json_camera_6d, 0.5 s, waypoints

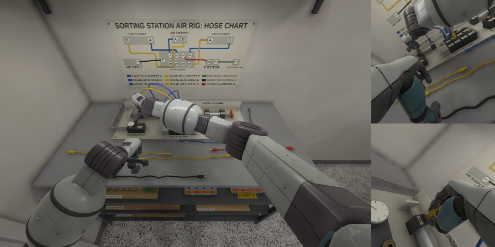R -281 -102 928, -13 25 96, -63 -77 11, 7, tips 20 50 150, 31 76 155, 9 80 154. L -209 162 655, 0 67 74, 10 74 -67, 35, tips 23 -20 140, 23 -96 142, 9 -54 93. Base. Head 0 45. Camera 665, 0 -71 -71
{"right": {"position": [-0.281, -0.102, 0.928], "rotation": [-0.766, 0.590, -0.255, -0.630, -0.768, 0.115], "gripper": 0.007, "thumb": [0.020, 0.050, 0.150], "index": [0.031, 0.076, 0.155], "middle": [0.009, 0.080, 0.154]}, "left": {"position": [-0.209, 0.162, 0.655], "rotation": [0.995, -0.071, 0.063, 0.095, 0.739, -0.667], "gripper": 0.035, "thumb": [0.023, -0.020, 0.140], "index": [0.023, -0.096, 0.142], "middle": [0.009, -0.054, 0.093]}, "base": [0.000, 0.000, 0.000], "head": [-0.001, 0.785]}

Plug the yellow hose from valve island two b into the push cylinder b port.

{"right": {"position": [-0.281, -0.100, 0.931], "rotation": [-0.767, 0.587, -0.259, -0.628, -0.770, 0.112], "gripper": 0.000, "thumb": [0.029, 0.064, 0.148], "index": [0.030, 0.070, 0.153], "middle": [0.009, 0.080, 0.155]}, "left": {"position": [-0.210, 0.162, 0.655], "rotation": [0.995, -0.071, 0.063, 0.095, 0.739, -0.667], "gripper": 0.035, "thumb": [0.022, -0.020, 0.140], "index": [0.023, -0.097, 0.141], "middle": [0.009, -0.054, 0.093]}, "base": [0.000, 0.000, 0.000], "head": [0.000, 0.785]}
